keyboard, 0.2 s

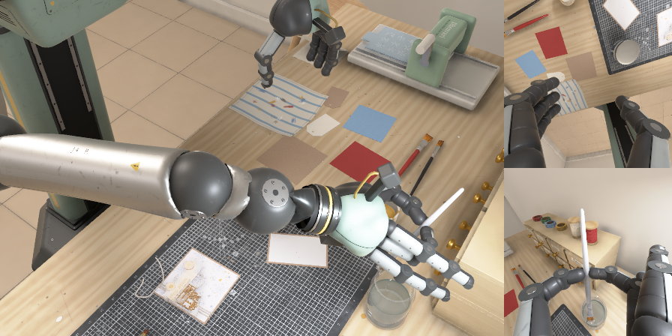R 231 548 401, 93 35 10, 10 1 -100, 3, tips 0 -13 128, 23 91 139, 0 8 130, -23 82 143. L 71 527 711, -1 100 4, -87 1 -49, 84, tips 0 52 145, 23 -50 147, 0 -50 146, -23 -50 147. Camera 772, 0 74 68, 100 0 0

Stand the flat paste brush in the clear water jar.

R> d17 f7 w2 x3 L> a1 x1
